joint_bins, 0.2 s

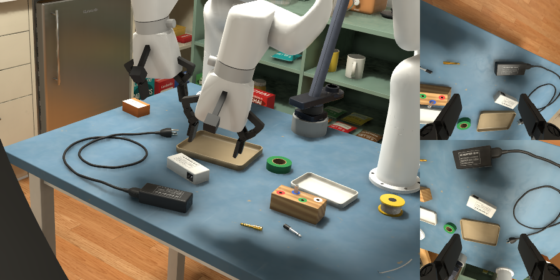R joints 33 18 -3 99 11 68 -1, 505 -28 977, -15 10 -98, 43 -89 -16, 89. L joints 83 16 -72 122 29 50 26, 539 189 949, 8 -15 -99, 54 -83 17, 89. Camera 1353 1056 1483, -62 -67 -41, -75 65 7

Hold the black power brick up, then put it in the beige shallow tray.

130 140 121 117 136 130 181 140 122 153 133 122 165 132 190 195
